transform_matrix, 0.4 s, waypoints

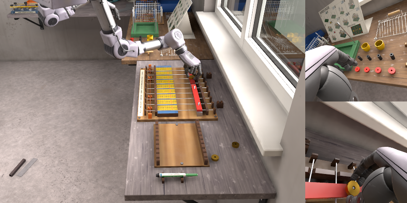R 494 -344 51, -1 0 -100, 35 -94 -1, 26, tips 14 26 124, 22 68 125, 5 66 124, -12 43 56, -28 40 51. L 487 386 190, 0 0 -100, -100 0 0, 96, tips 15 12 123, 26 -105 124, 5 -106 125, -16 -106 122, -40 -102 103. Base. Camera -522 -1240 743, 54 65 -53, 76 -65 -1
right matrix: 0.937 0.349 -0.012 0.494 0.349 -0.937 0.002 -0.344 -0.011 -0.006 -1.000 0.051; gripper: 0.026; thumb: 0.014 0.026 0.124; index: 0.022 0.068 0.125; middle: 0.005 0.066 0.124; ring: -0.012 0.043 0.056; little: -0.028 0.040 0.051
left matrix: -0.003 -1.000 -0.001 0.487 -1.000 0.003 0.001 0.386 -0.001 0.001 -1.000 0.190; gripper: 0.096; thumb: 0.015 0.012 0.123; index: 0.026 -0.105 0.124; middle: 0.005 -0.106 0.125; ring: -0.016 -0.106 0.122; little: -0.040 -0.102 0.103
base: 0.000 0.000 0.000

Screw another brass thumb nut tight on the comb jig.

right matrix: 0.337 0.941 -0.006 0.495 0.941 -0.337 0.002 -0.344 0.000 -0.006 -1.000 0.051; gripper: 0.027; thumb: 0.015 0.026 0.124; index: 0.022 0.067 0.125; middle: 0.005 0.067 0.125; ring: -0.012 0.041 0.063; little: -0.027 0.038 0.057
left matrix: -0.002 -1.000 0.000 0.487 -1.000 0.002 0.002 0.386 -0.002 0.000 -1.000 0.190
